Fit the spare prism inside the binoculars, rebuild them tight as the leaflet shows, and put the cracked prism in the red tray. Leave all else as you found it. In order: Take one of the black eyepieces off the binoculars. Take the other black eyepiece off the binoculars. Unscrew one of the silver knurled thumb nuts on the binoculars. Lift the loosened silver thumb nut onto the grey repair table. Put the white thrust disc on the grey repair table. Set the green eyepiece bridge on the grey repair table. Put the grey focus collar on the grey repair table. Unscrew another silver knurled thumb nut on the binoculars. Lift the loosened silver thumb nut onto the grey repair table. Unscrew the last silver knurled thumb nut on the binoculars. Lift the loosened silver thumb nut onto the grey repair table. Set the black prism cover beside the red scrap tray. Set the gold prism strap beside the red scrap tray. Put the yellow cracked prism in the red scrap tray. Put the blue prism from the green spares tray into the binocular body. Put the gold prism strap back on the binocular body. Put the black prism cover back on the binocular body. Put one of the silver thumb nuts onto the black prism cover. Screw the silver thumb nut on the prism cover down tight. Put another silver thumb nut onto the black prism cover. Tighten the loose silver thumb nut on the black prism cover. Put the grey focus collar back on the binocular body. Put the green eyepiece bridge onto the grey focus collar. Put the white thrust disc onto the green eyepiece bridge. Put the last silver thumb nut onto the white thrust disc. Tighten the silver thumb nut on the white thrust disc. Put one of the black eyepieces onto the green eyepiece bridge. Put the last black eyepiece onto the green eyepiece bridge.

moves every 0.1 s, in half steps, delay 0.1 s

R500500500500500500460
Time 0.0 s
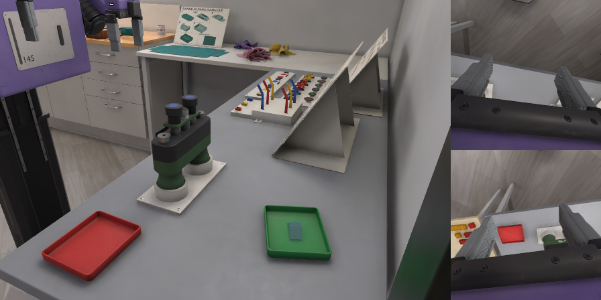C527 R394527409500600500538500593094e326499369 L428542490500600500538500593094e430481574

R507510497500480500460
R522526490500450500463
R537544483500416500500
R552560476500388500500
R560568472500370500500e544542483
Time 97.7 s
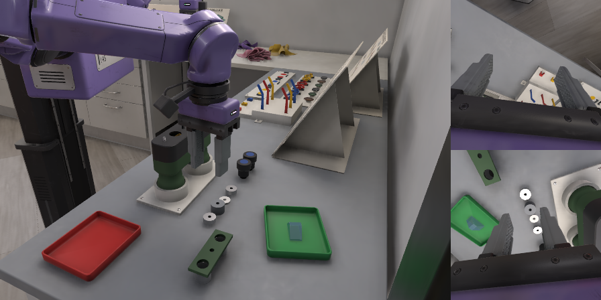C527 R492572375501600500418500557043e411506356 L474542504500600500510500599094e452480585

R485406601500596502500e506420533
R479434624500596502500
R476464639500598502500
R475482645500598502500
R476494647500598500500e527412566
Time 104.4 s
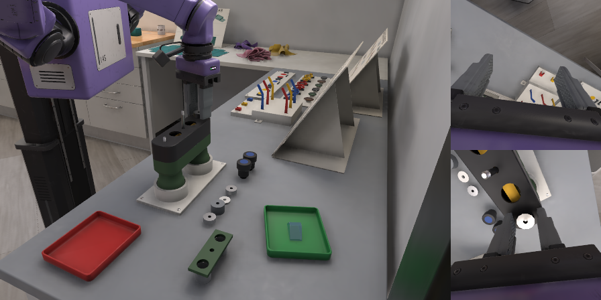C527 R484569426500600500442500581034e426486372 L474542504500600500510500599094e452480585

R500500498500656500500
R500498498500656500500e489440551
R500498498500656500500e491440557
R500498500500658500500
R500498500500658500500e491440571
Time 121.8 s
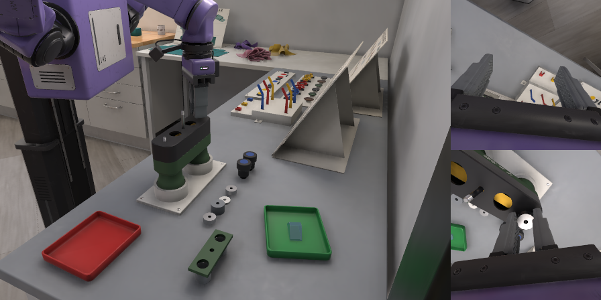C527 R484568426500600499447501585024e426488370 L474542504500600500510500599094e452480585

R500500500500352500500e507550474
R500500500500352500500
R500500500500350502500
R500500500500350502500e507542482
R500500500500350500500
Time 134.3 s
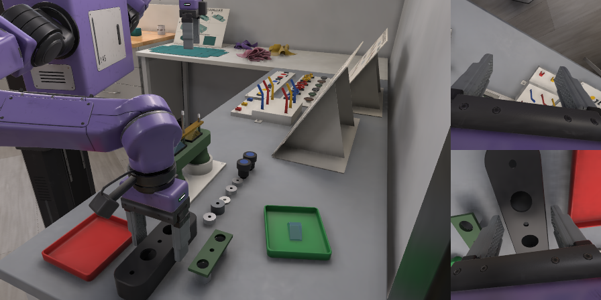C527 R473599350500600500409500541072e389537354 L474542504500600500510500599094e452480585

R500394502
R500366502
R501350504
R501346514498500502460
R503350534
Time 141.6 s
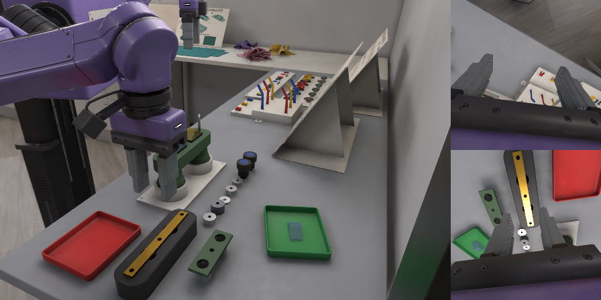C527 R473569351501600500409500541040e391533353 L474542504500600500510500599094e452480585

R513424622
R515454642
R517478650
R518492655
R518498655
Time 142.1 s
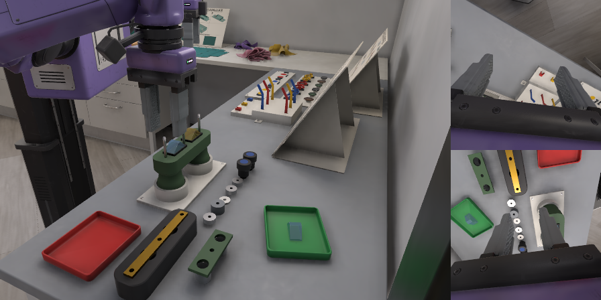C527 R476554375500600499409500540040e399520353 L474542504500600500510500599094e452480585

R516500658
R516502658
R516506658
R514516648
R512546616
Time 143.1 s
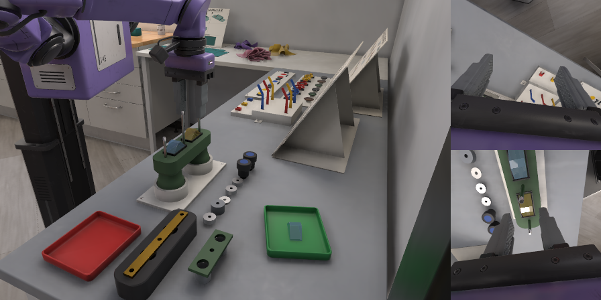C527 R480567417499600499409500540040e420503360 L474542504500600500510500599094e452480585

R498548502
hold
hold
hold
hold
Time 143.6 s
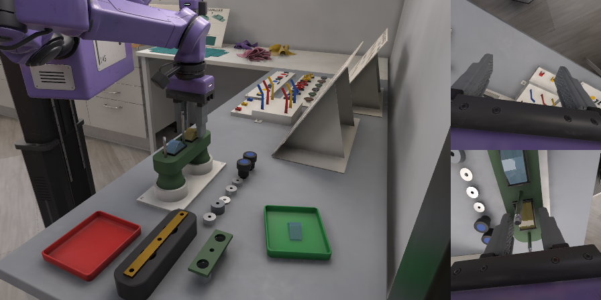C527 R480577417500600500409500540040e421506360 L474542504500600500510500599094e452480585

hold
R500500502500500500477
hold
hold
hold
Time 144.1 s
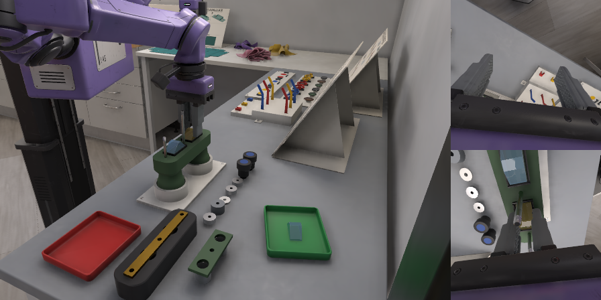C527 R480577417500600500409500540021e421506360 L474542504500600500510500599094e452480585

R500496500
R500484500500500500494
R500466500
R500440500
R500416498
R494394489e475478499
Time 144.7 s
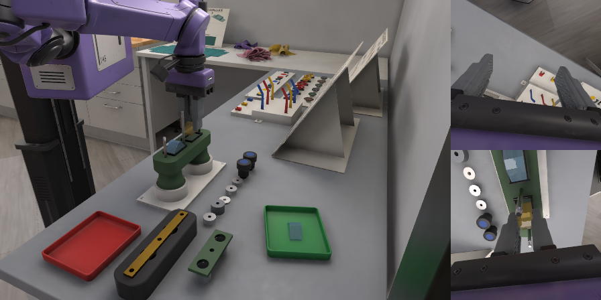C527 R480570417500600500409500540021e420504360 L474542504500600500510500599094e452480585

R485386476
R465408446
R444442413
R430474389
R423492376
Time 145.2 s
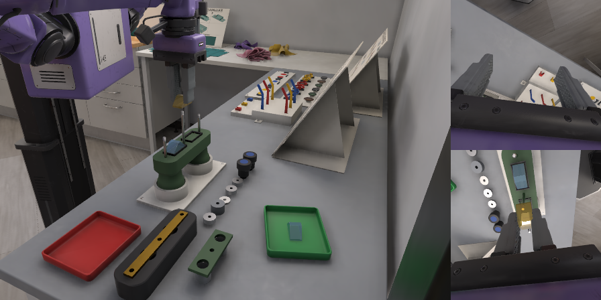C527 R475554409500600500409500541021e411504357 L474542504500600500510500599094e452480585

R421498375
R421502377e405646492
R421502377e405626506
R423504374e405594516
R420506371e399564524
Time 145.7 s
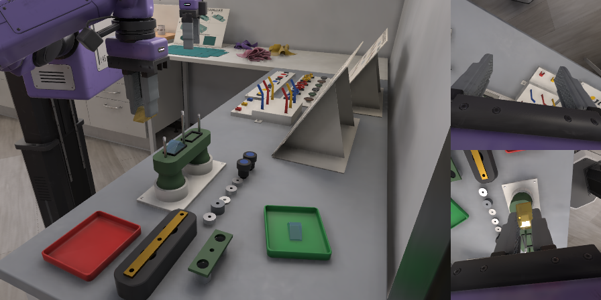C527 R460554386501600501408500540021e392530353 L474542504500600500510500599094e452480585

R420512371e397540528
R423530376e401534534
R429550387e405534537
R442574409e422542540
R456592433e441552540
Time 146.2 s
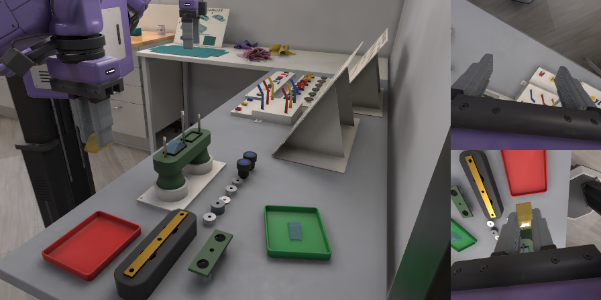C527 R447558363500600501408500540021e373541358 L474542504500600500510500599094e452480585

R471606457e453556540
R483616477e463554538
R492618489e470548534
R497616496e478554535
R500598498
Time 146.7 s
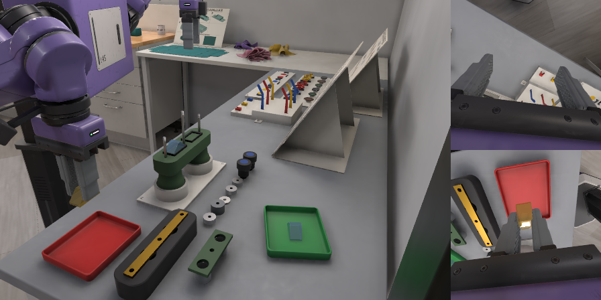C527 R442581356499600501409499541021e363552366 L474542504500600500510500599094e452480585

R500578500
R500550500
hold
hold
hold
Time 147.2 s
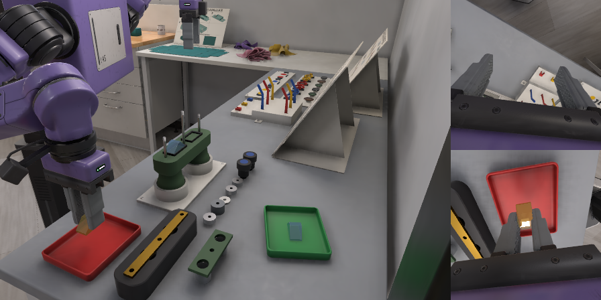C527 R442591356500600500409500540021e362558369 L474542504500600500510500599094e452480585

hold
hold
R500516500
R500534500
R498548500e492514514
R500552502e492514514
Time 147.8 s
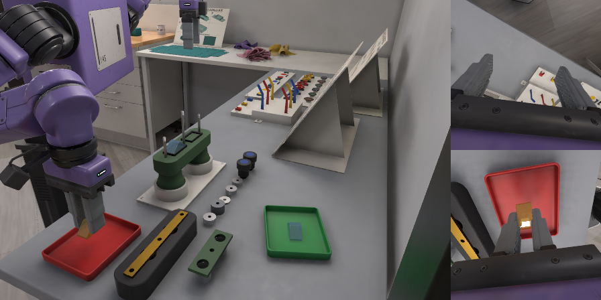C527 R442595356500600500409500540021e362559371 L474542504500600500510500599094e452480585

R498546500e492512514
R500536500
R500522500
R500512500500500498515
hold
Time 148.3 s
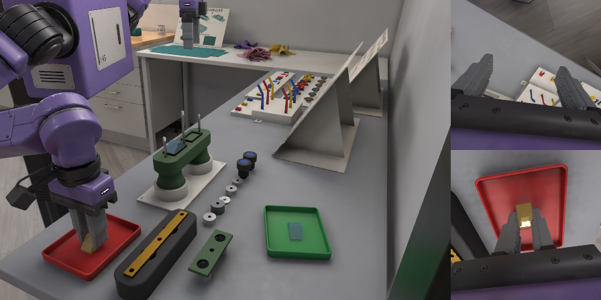C527 R442601356500600500409500540036e361561372 L474542504500600500510500599094e452480585

hold
hold
R500496500
R500478500500498500500
R502454502500496500504
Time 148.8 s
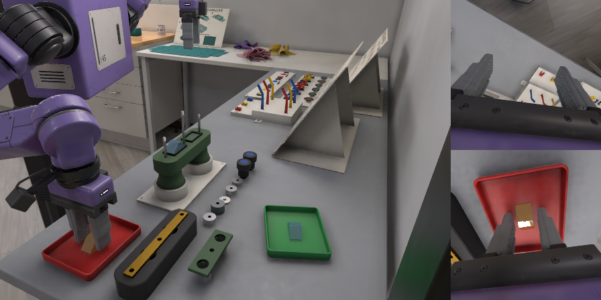C527 R442602356500600500409500540036e361562373 L474542504500600500510500599094e452480585

R515424501500492500500
R533408504500490502500e534440445
R571420507500488502500e566438432
R606448512500486502500e598436426
R633474513500486500500e616424427
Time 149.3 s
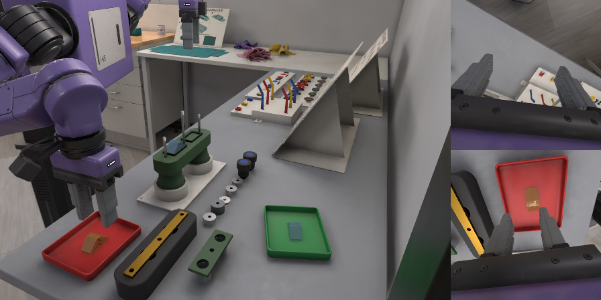C527 R448588356500600500406500535040e365554366 L473542504500600500510500599094e452480585

R645490515500486500500e626406433
R647496514500486498500
R647498514500486498500
R647498512500486498500
R649498510497486496500
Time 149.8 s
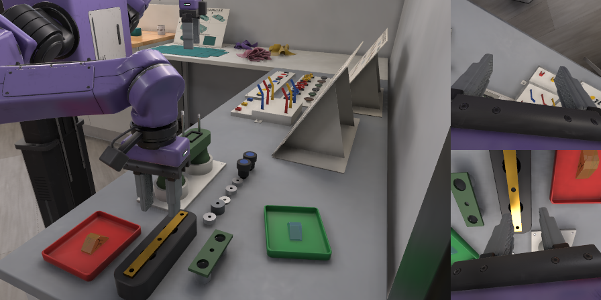C527 R475586360498600501403498526040e389535353 L474542504500600500510500599094e452480585

R651498510497486496500
R653498511499486496500e658402547
R654500515499486496500e656440559
R654500517501486496500e654472568
R654502519499486496500e652496579
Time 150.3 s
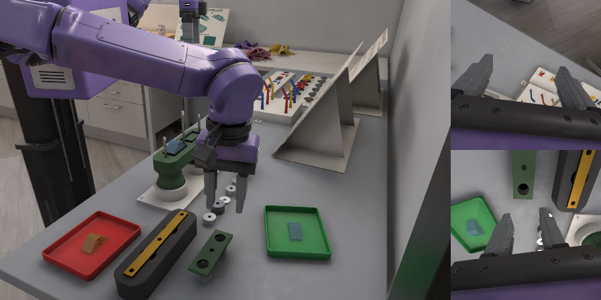C527 R505586362498600500401498517040e426508361 L474542504500600500510500599094e452480585

R652504517499484496500e643518586
R638522518499486496500
R617540516501486496500
R580552511
R548554505499492496500
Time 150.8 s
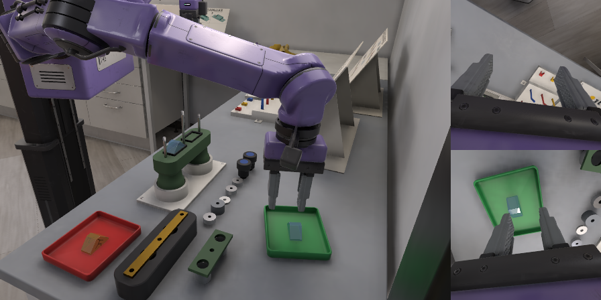C527 R530590365499600500400499508040e450515377 L474542504500600500510500599094e452480585

R520540500
hold
R502508498500498498500
hold
hold
hold
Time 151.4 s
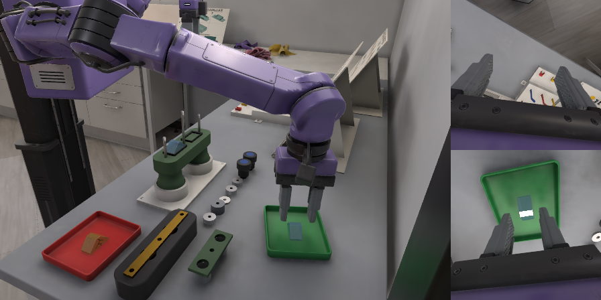C527 R533595365500600500400500506040e453518380 L474542504500600500510500599094e452480585

R500516498
R498528498
R498540500
R498540500
R498528500
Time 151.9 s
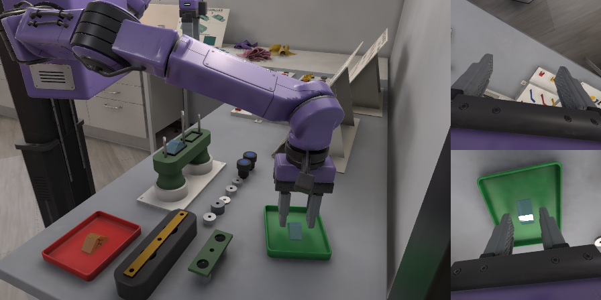C527 R533599365500600500400500505040e453520380 L474542504500600500510500599094e452480585

R498516500
hold
hold
hold
R500500500500500500477
hold
